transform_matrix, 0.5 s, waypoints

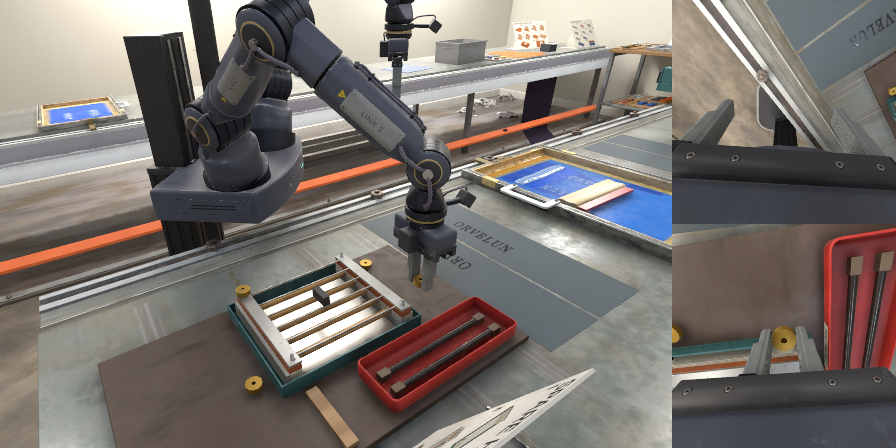R 499 -424 82, 1 0 -100, 62 -78 1, 26. L 442 57 330, 0 0 -100, 0 -100 0, 110. Base. Camera 440 -1064 544, -13 87 -48, 99 13 -3
right matrix: 0.781 0.624 0.008 0.499 0.624 -0.781 -0.005 -0.424 0.003 0.008 -1.000 0.082; gripper: 0.026
left matrix: 1.000 0.000 -0.002 0.442 0.000 -1.000 0.002 0.057 -0.002 -0.002 -1.000 0.330; gripper: 0.110
base: 0.000 0.000 0.000

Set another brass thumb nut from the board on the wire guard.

right matrix: 0.104 0.995 0.004 0.481 0.995 -0.104 0.005 -0.447 0.005 0.004 -1.000 0.127; gripper: 0.000
left matrix: 1.000 0.000 -0.001 0.442 0.000 -1.000 0.001 0.057 -0.001 -0.001 -1.000 0.330
base: 0.000 0.000 0.001
